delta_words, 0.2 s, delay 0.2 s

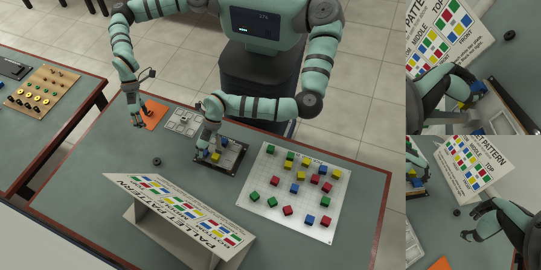R -304 860 663, 15 99 -1, -11 0 -99, 38, tips 13 14 104, 18 65 105, 3 64 105. L -98 962 571, -3 100 0, 45 1 89, 19, tips 13 -24 104, 17 -56 105, 3 -57 105. Base. Camera 1008, -9 83 56, 99 11 0

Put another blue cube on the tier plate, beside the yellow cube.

R right 0 open 1t500500500i500500500m500500500 L down 3 close 14t499500500i500501500m500501500 B500500500
